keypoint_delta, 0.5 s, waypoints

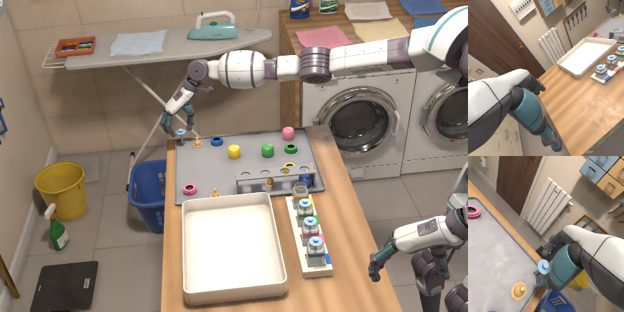R -289 1180 1762, 0 100 1, -92 0 -40, 50, tips 22 23 154, 34 93 155, 9 93 154. L 323 917 771, 0 100 -1, 99 0 -13, 119, tips 21 14 152, 30 -130 154, 6 -130 154. Base. Camera 1268, -4 60 80, 100 6 0

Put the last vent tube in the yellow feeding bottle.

R500505500494500498505500502t500505500i500496500m500496500 L500499500
